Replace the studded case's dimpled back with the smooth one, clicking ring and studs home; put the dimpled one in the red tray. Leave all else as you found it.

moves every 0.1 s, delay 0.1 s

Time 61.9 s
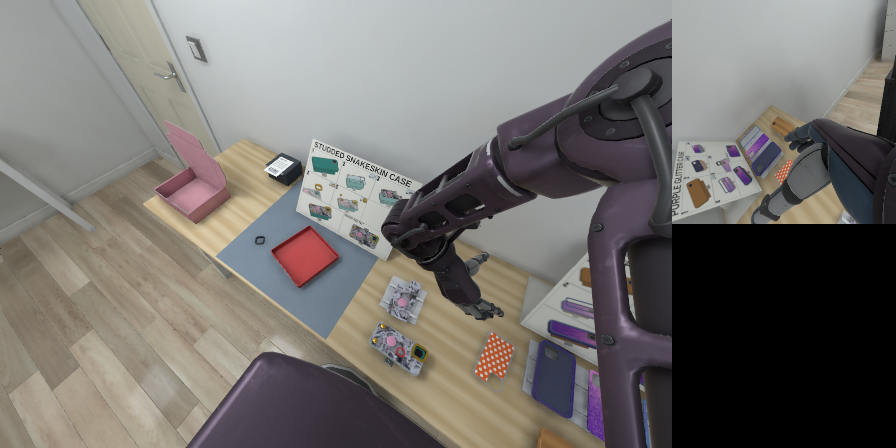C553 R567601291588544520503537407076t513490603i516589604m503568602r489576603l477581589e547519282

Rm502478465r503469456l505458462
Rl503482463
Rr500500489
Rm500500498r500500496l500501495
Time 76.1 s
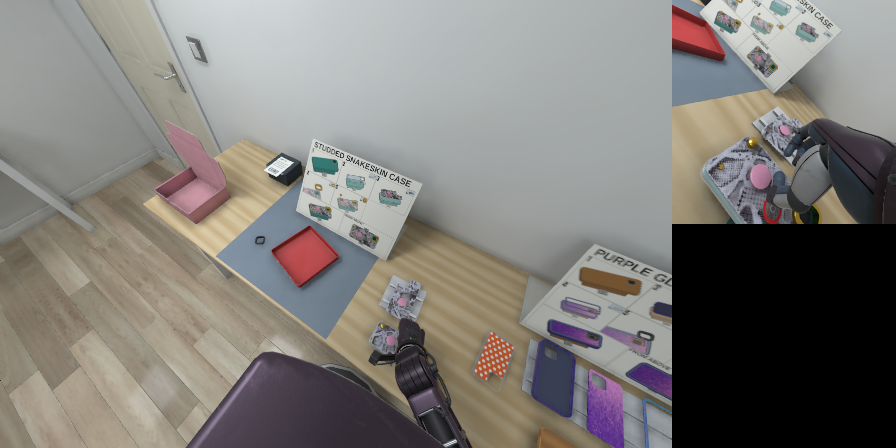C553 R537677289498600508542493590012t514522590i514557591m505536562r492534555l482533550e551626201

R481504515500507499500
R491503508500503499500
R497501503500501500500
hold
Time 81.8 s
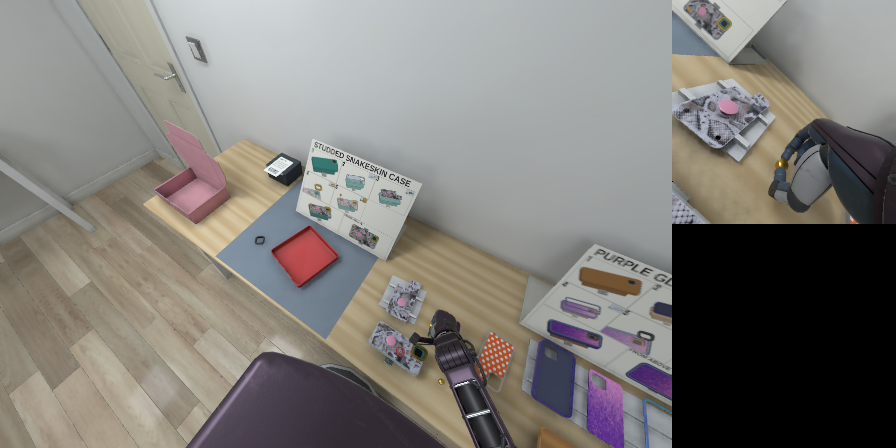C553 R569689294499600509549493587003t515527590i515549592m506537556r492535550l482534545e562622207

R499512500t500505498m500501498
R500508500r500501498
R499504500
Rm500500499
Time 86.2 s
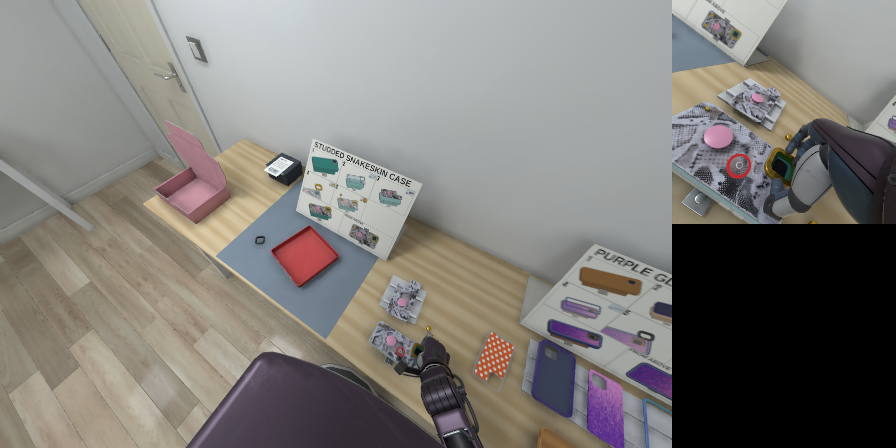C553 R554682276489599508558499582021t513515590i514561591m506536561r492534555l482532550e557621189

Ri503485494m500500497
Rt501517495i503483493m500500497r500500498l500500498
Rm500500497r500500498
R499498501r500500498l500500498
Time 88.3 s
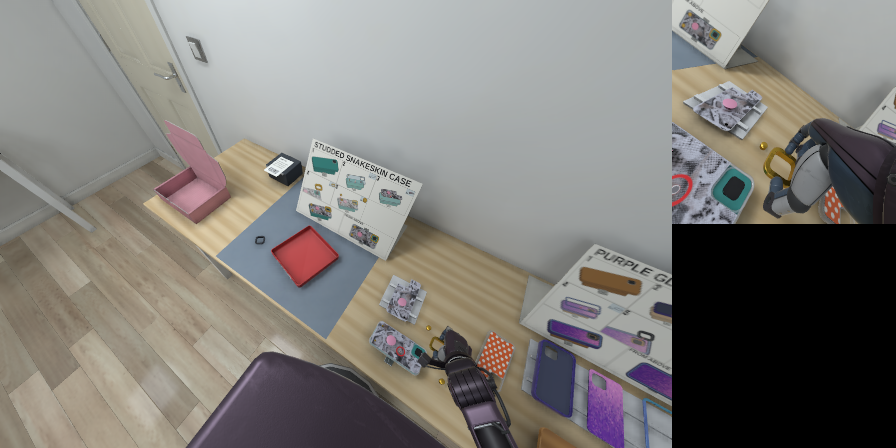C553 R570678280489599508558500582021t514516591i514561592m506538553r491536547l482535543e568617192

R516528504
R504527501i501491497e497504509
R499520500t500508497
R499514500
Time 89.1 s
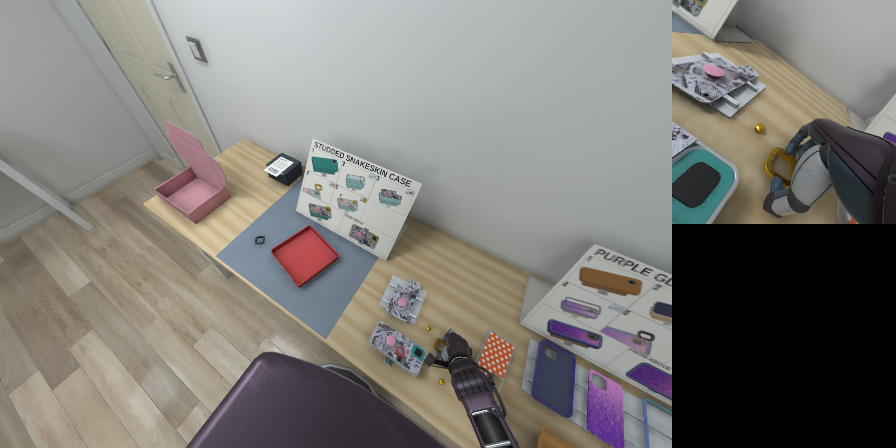C553 R574692281489599509558499582021t514516591i514561592m506538553r491536547l482535543e566619198

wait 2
Rt500504499i501495499
R499500500t500500501i500499500
Rt500498500i500502500
R500498500t499496500i499504500
R499486500t499495500i499505500
R498473501t498497500
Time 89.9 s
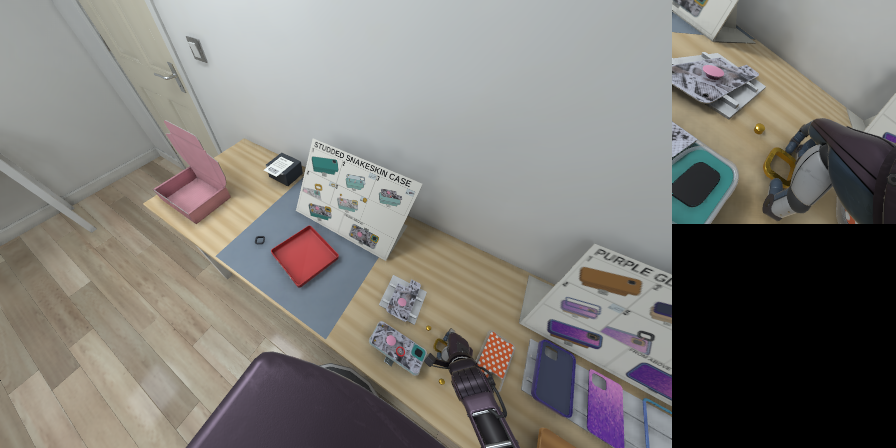C553 R574690281489599508558499582027t513512591i513565592m506538553r491536547l482535543e567619196

R494465501t500499500m500499504r500500501l500499501
R487463501502501502500i500501499m500500505r500498505l500498504
R472475502505505506500m500500505r500499504l500499503
R457489503507509509500m500500505r500499506l501499505
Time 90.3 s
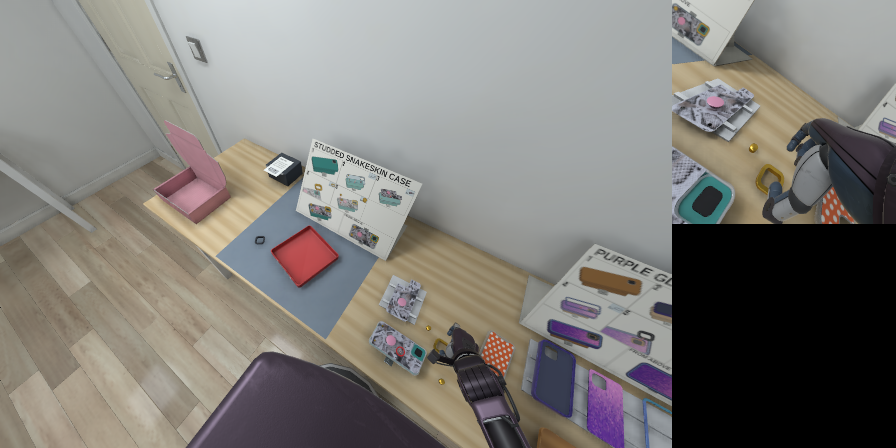C553 R568676281485598512560499580029t513511591i513567591m506538557r491534550l481534546e566617192

R450497503508510510500m500499504e461513491
R448500502509510510500m500499504r500499504l501499503e457512491
R450502502509510510500r500500502
R454502503508509509500l500500501
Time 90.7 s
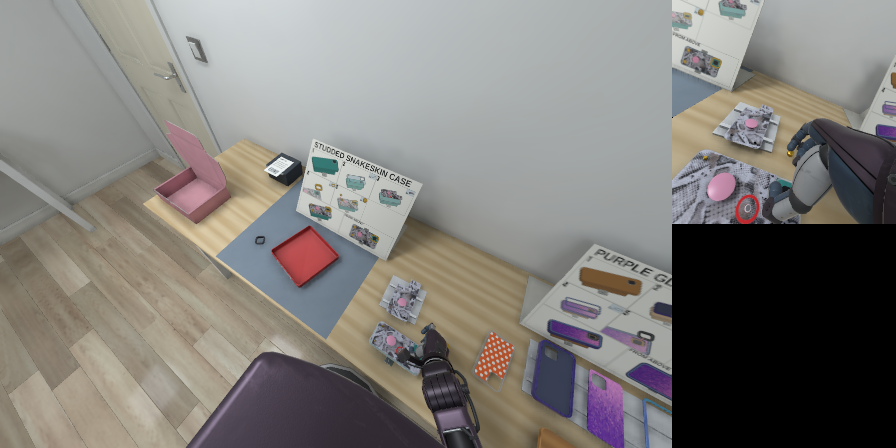C553 R546676283474593528572499570028t513511591i513567591m506537562r491534555l482533549e548623188

R465504503506506507500r500500501l500500501
R477507502504504504500
R489506501502502502500
hold
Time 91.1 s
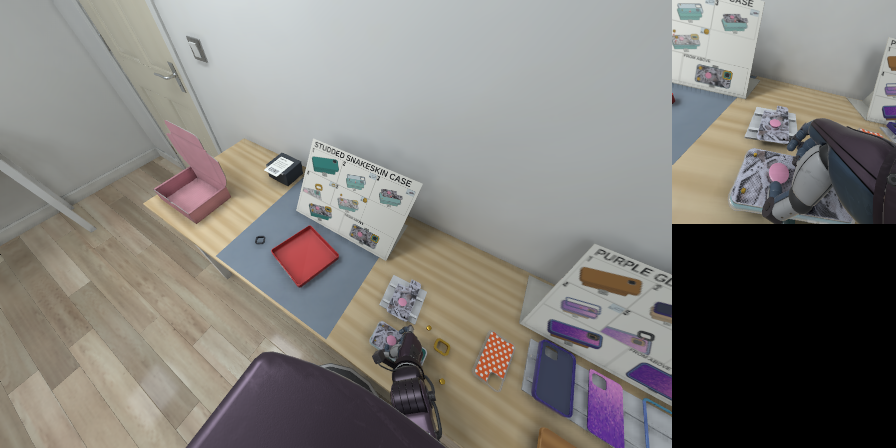C553 R536677284470588536576500565028t513511591i513567591m506537562r491534556l482533550e536624187

hold
hold
hold
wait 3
R499506500
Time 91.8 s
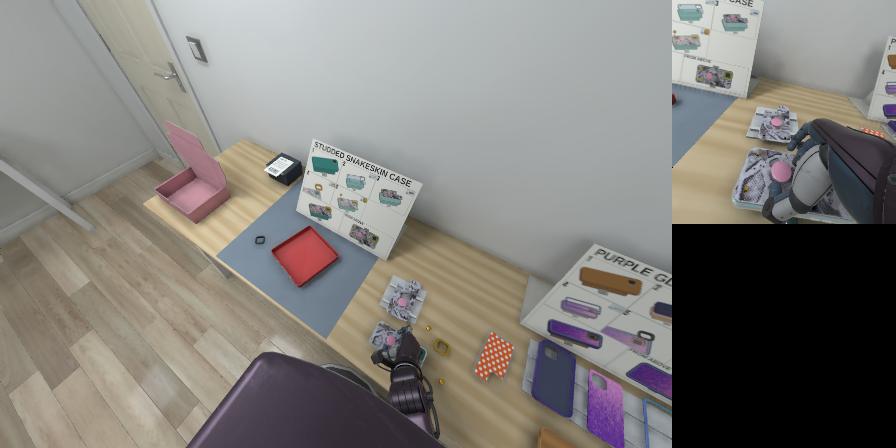C553 R536677284470588536576500565028t513511591i513567591m506537562r491534556l482533550e536624187

R499511500
R500512501
R500510501
R500506501
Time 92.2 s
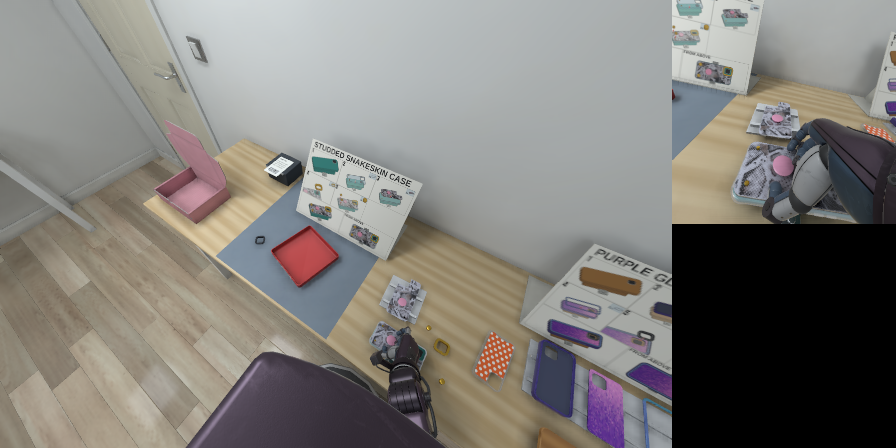C553 R536682284470588536576500565028t513511591i513567591m506537562r491534556l482533550e535624188

hold
Rt499500500
hold
Rt499505500i500495501
hold
Rt500505500
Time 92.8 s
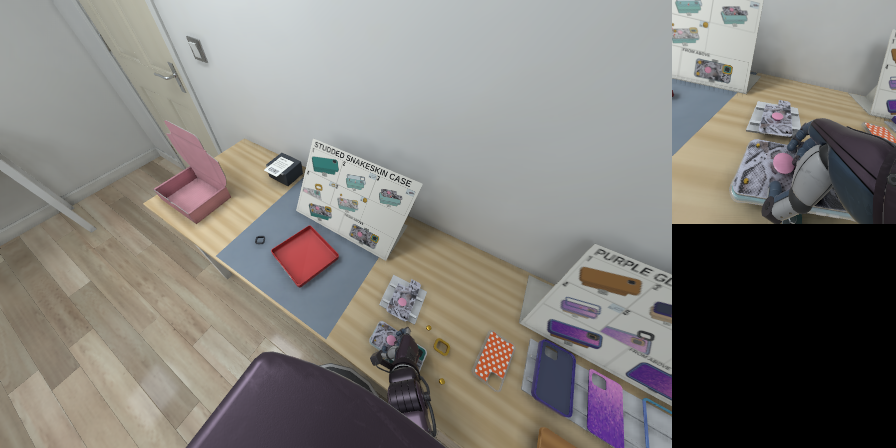C553 R536682284470588536576500565026t514513591i513566591m506537562r491534556l482533550e535624188

Rt500503500i501495500
Ri501495500
Ri501495500
Rt499496500i500495500
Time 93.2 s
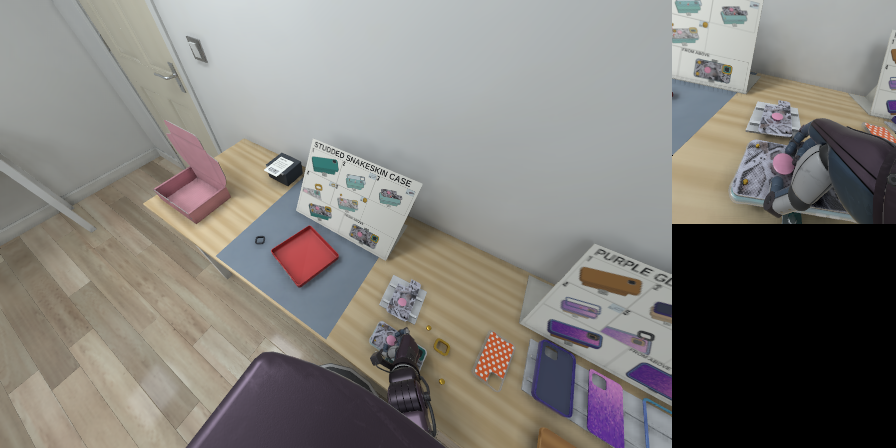C553 R536682284470588536576500565019t514517590i514560591m506537562r491534556l482533550e535624188

Ri500495500
Ri500495500
Ri501495500
Rt499500500i500499500
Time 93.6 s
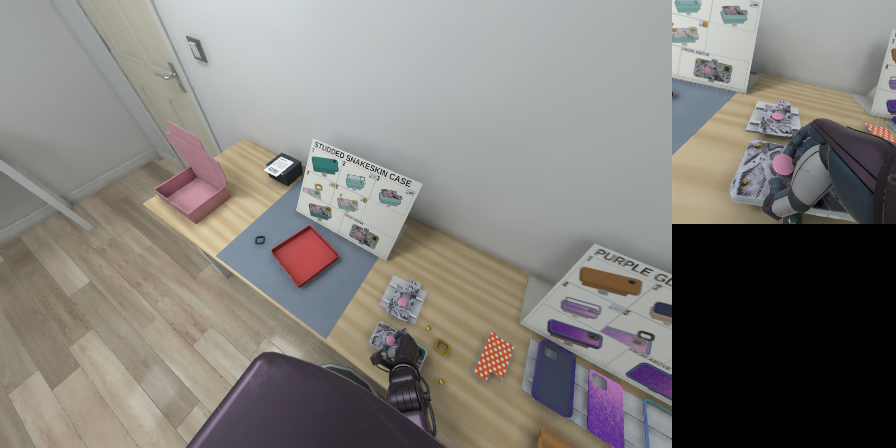C553 R536682284470588536576500565019t514514590i515554592m506537562r491534556l482533550e535624188

Rt499503500i500498499m500500499r500500499l500500499
Rt500505499i501495497m500500497r500500497l501500498
Rt500506499i501494497
Rt500505499i502492497m500500497l501500498
Rt500505500i501493498m500500497r500500498l501500498
Ri501492498r500500498
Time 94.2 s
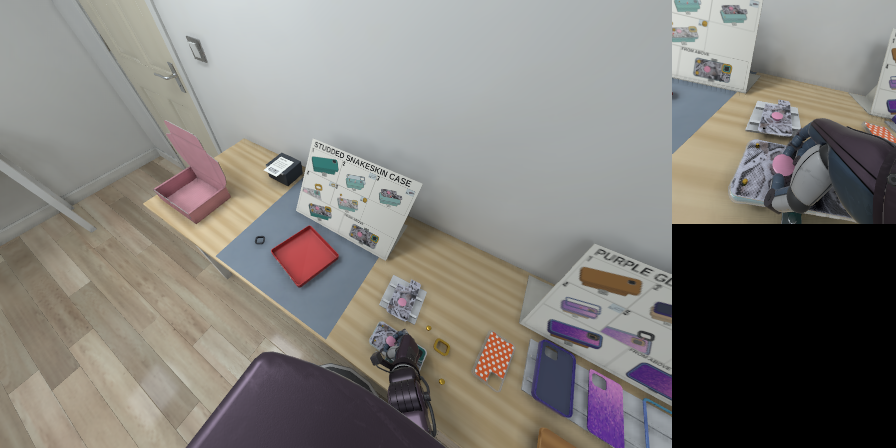C553 R536682284470588536576500565012t515519590i515552591m506537559r491534553l483533548e535624188

R498499501t499504499m500500497r500500498l500500498
R499496501r500500498l500500498
R499493501498501499500m500500498r500500498
R499490501497501498500t500502498i502492496m500500498r500500498l500501498
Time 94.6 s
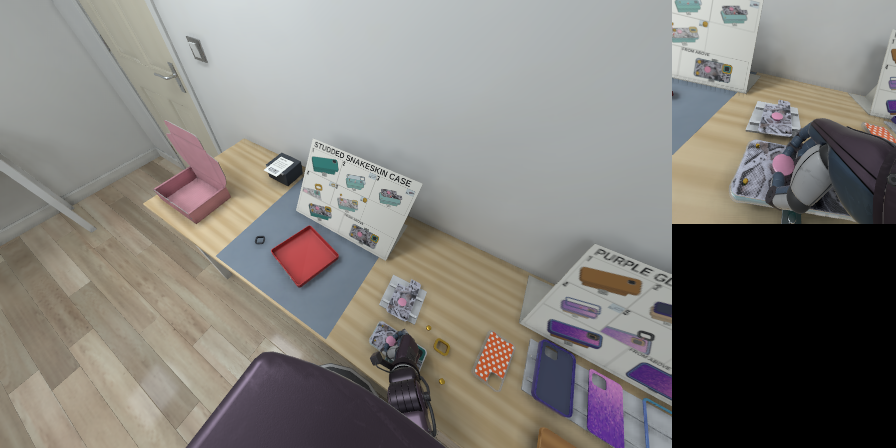C553 R536681284470589535576500565011t514521591i515553592m506537556r492534550l482533545e535624188

R499487501495500496500t499499499i501495498r500501498
R499485501494500494500r500501499
R500490501496500496500m500500501r500502500l500501500
R499497501
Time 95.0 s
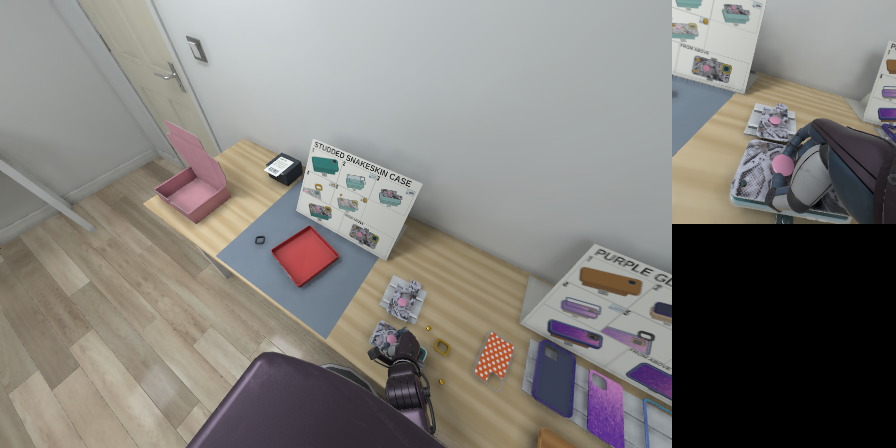C553 R536676284476593529577500564013t514519590i515552592m506537554r492534549l482534544e534625189

Rm500500502l500500501e505500501
R500500501t500501499r500500501
hold
hold
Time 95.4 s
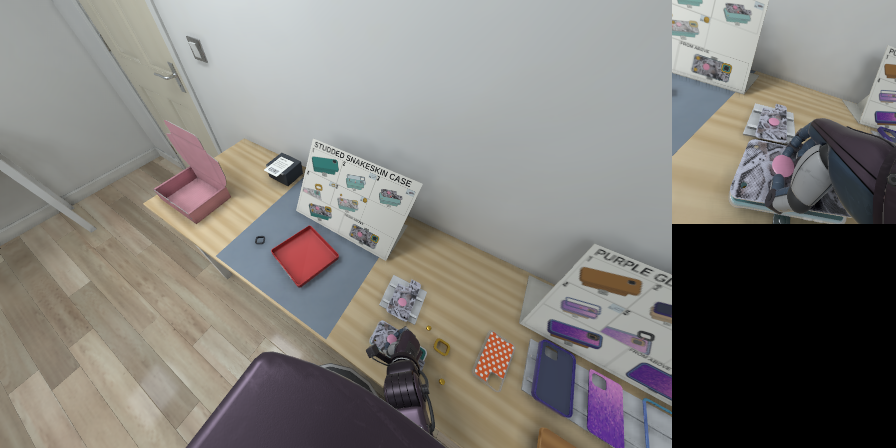C553 R536676283476593529577500564013t514519590i515552592m506537556r492535549l482534545e535625189

hold
hold
hold
R499492501
R499484501
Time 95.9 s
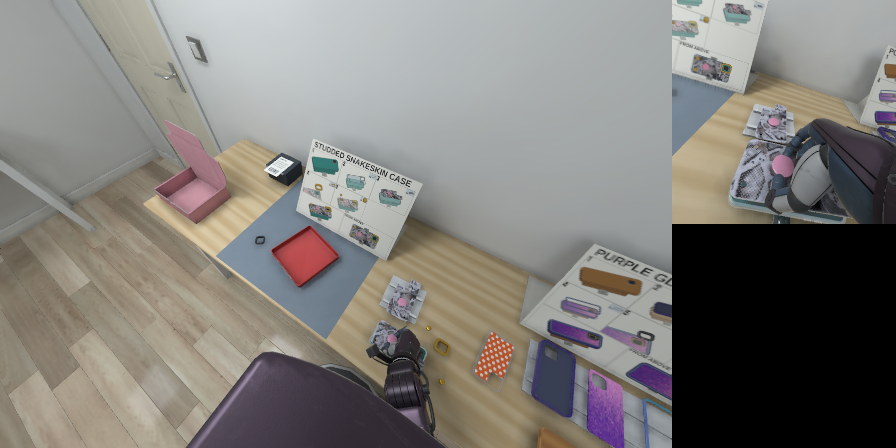C553 R536675283476593529577500564013t514519590i515552592m506537556r492535550l482534545e535625189

R499483501
R500486501
R500492501
hold
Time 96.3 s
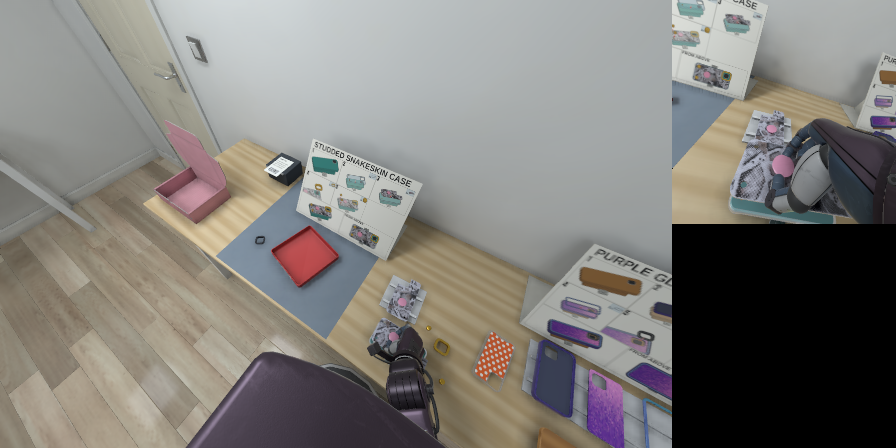C553 R536669284476593529577500564013t514519590i515552592m506537556r492535550l482534545e536624188

R499500501
hold
B500501501
B500505508
B500512520
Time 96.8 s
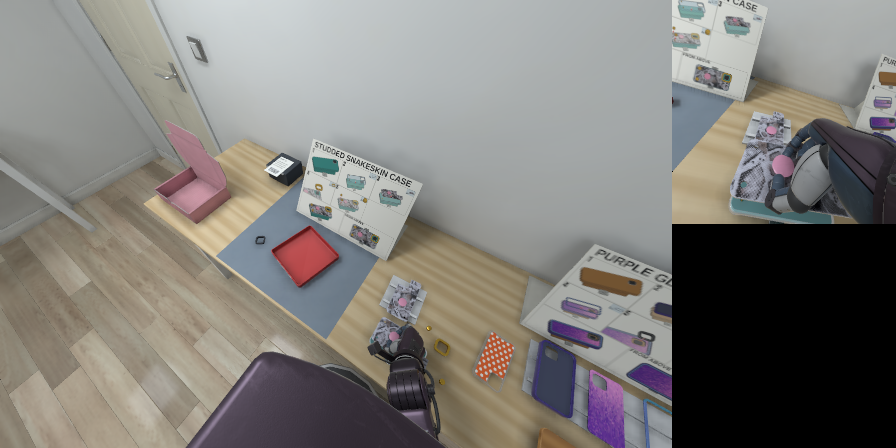C553 R536668284476593529577500564013t514519590i515552592m506537556r492535550l482534545e535624189

B501521534
B501529547
B500536558
Rt501501500 B499541566
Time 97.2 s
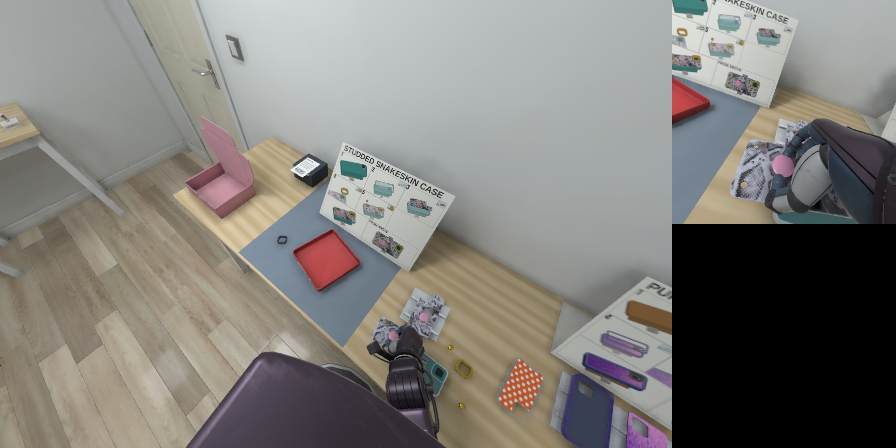C553 R535668284476593529577500564013t514519590i515552592m506537556r492535550l482534545e534624189

B499544570
B499544571
B499543571
B500540566
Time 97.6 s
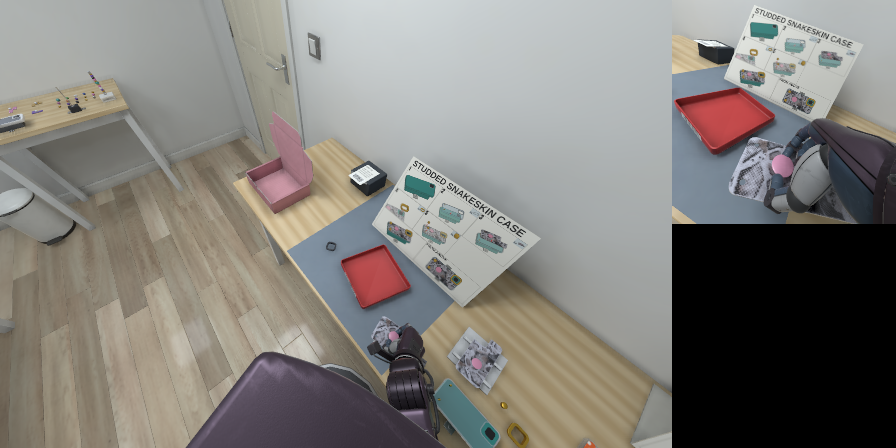C553 R536668283476593529577500564013t515518591i515552592m506537556r492535550l482534545e536624188

B500536558
B500529547
B500521534
B500512520
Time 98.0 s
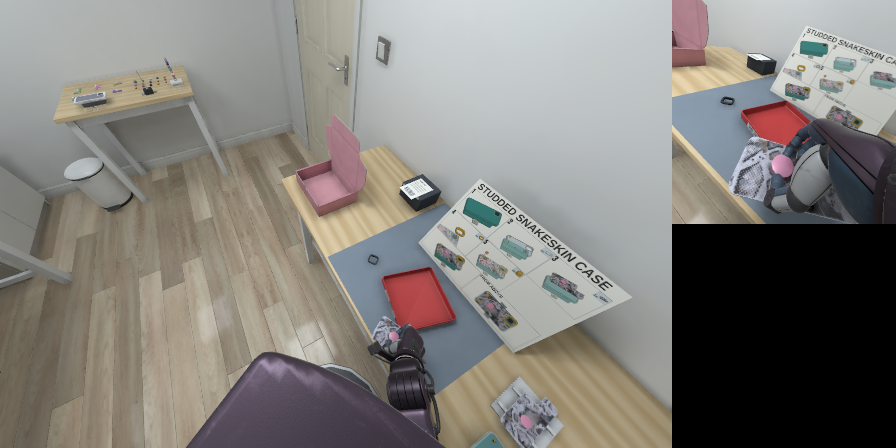C553 R536668283476593528577500564013t515518591i515552592m506537556r492535550l482534545e536624187

hold
hold
hold
hold
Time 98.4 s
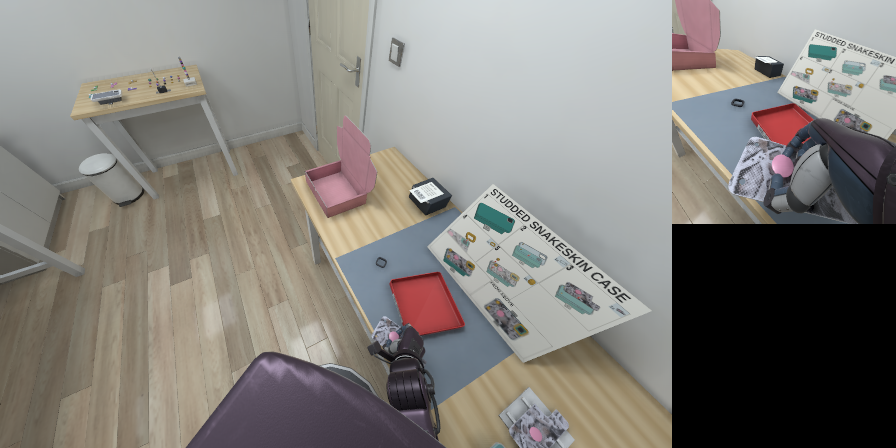C553 R536668284476593529577500564013t515518591i515552592m506537556r492535550l482534545e535624189

hold
hold
hold
hold
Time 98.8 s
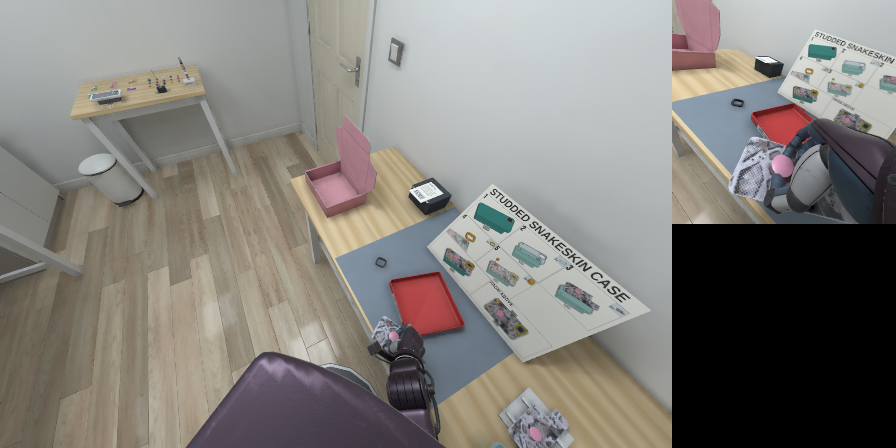C553 R536668284476593529577500564013t515518591i515552592m506537556r492535550l482534545e536624188

R507500509500494501500
R514500519500487501500
R520500524500483501500
R521500525500483501500t500503499
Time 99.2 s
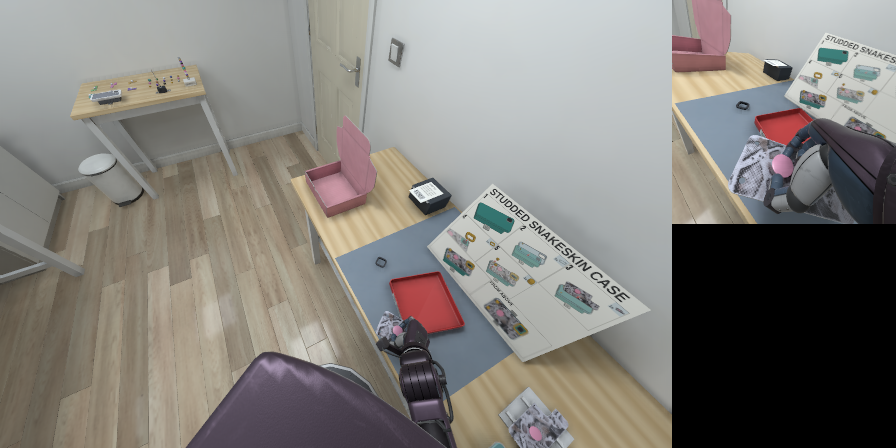C553 R541669290471592525566501575013t515519591i515552592m506537556r492535550l482534545e548625194

R521500525500482502500i501495498m500500499r500500499l500501499
R520500525500482502500t500504498i501494497m500501498r500501498
R521499526500482502500t499504498m500500498
R521499525500482502500t499504498i501493496m500501498l500500499
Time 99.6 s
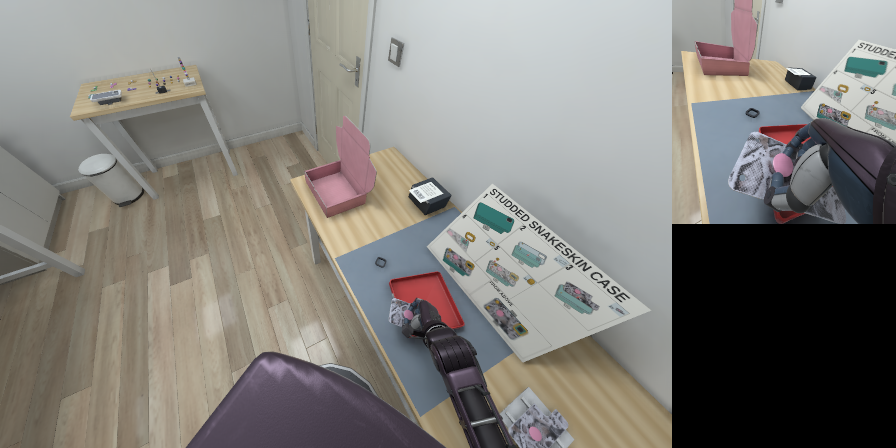C553 R549669300463592516544502590012t515520590i515552592m506537554r492536548l482535544e567620206

R521500525500481501500r500500499
R520501524500482501500l500500499
R518502523500482502500
R516507520500484502500
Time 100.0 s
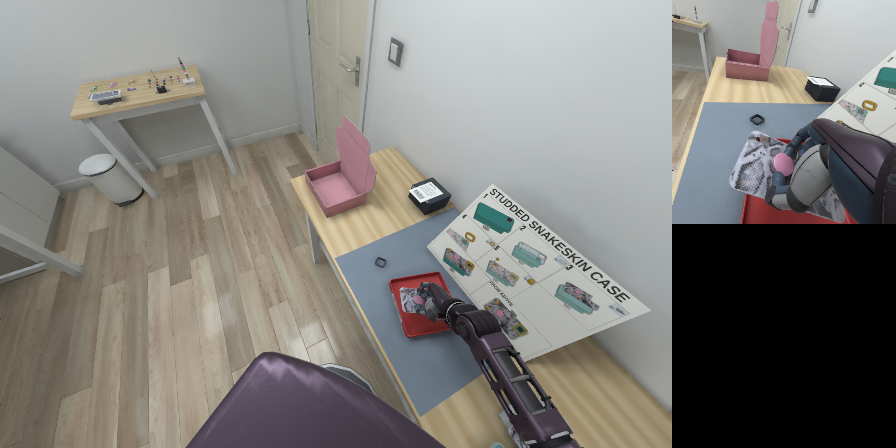C553 R558669309458591505518503598011t515521590i515552592m506538553r492536547l481535543e581611221

R512518514500491500500
R506528508
R501528503500499500500
R499523500
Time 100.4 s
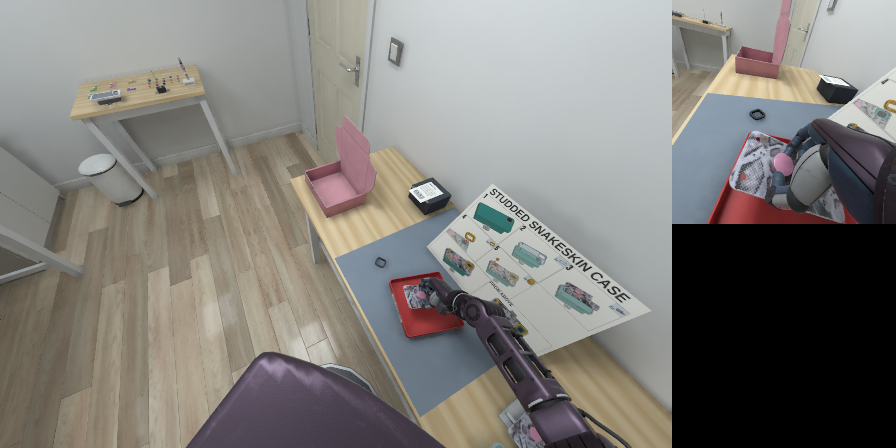C553 R562679313457590501509503600011t515521590i515552591m506538553r492536547l481535543e579611230

R499513499
R499505500t499502499i501493497m500500499
Rt499499499i501495498
Ri501496499m500499501r500500501l501500501
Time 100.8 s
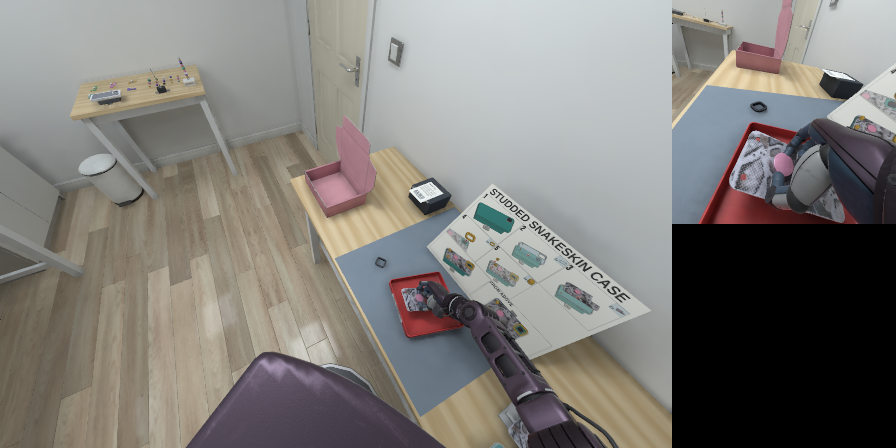C553 R562683313457590501509503600012t515521591i515552591m506538553r492536547l481535543e577612231

Rm500499502
Rm500499503r500499502l501499502
R499499499
hold
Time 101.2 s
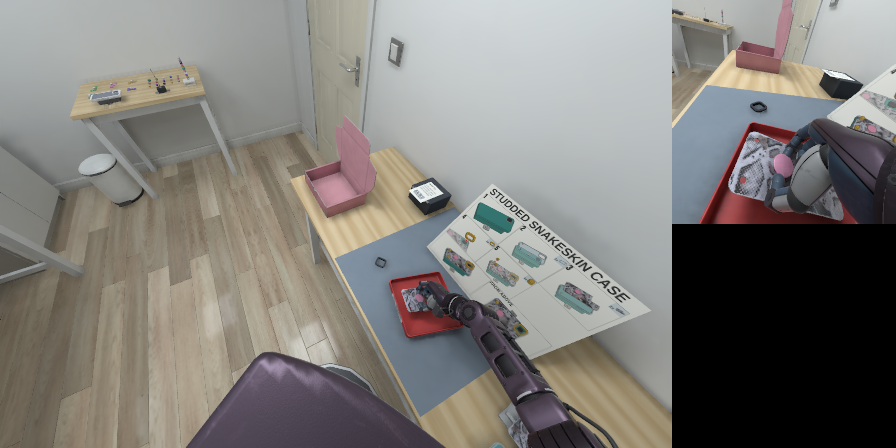C553 R562683313457590501509503600012t514519590i515551591m506537555r492535549l482534545e578612231

hold
hold
R500510498
R500519496
R500518496501501500500t500502500
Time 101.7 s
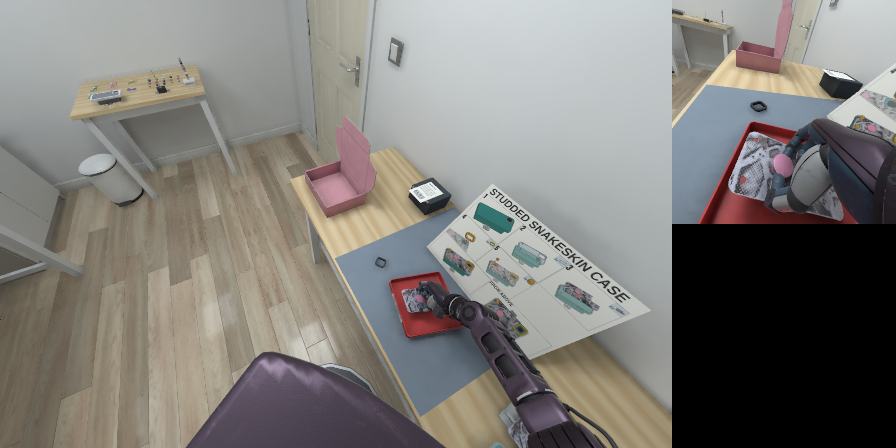C553 R562686312457590501509503600012t514519590i515551592m506537555r492535549l482534545e575613232

R500513498i500496498
R500510499500500499500i500497498
R499508499t500501499
R499505499
